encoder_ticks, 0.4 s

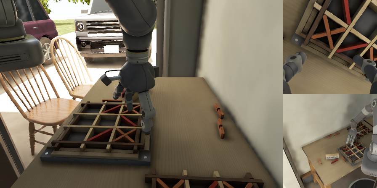R joints 81 41 32 117 -47 41 -113, 340 -370 97, -1 4 -100, 19 98 4, 103, tips 0 -64 176, 30 125 157, 0 62 178, -30 124 157. Torso joints 880. Base. Camera 92 -755 396, 51 74 -44, 82 -58 -3
2965,2516,2415,3374,1516,2512,760,103,0,-64,176,30,125,157,0,62,178,-30,124,157,880,0,0,2048

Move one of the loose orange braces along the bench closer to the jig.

2839,2607,2373,3153,1551,2615,880,106,0,-65,176,30,125,157,0,64,178,-30,124,157,880,0,0,2048
